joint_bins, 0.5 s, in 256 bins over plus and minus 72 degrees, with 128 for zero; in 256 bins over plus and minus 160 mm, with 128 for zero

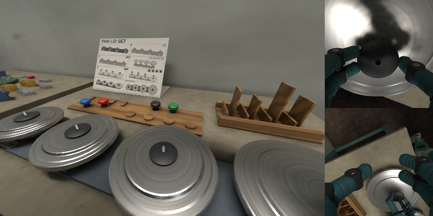R joints 144 119 -114 121 108 -102 -130, 305 -429 281, 0 0 -100, -94 35 0, 33, tips 0 -17 145, 12 33 146, -12 33 146. L joints 99 4 -74 84 -99 89 35, 329 -177 85, 1 0 -100, 44 -90 1, 46, tips 0 32 145, 12 -31 147, -12 -31 147. Torso joints 466. Base. Head 19 29. Camera 193 30 233, 83 29 -49, 33 -94 0

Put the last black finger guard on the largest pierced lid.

128 128 128 128 128 128 128 67 128 128 128 128 128 128 128 128 128 127 130 128 127 128 127 125 64 128 128 128 128 128 128 128 128 128 128 128 128 128 128 128
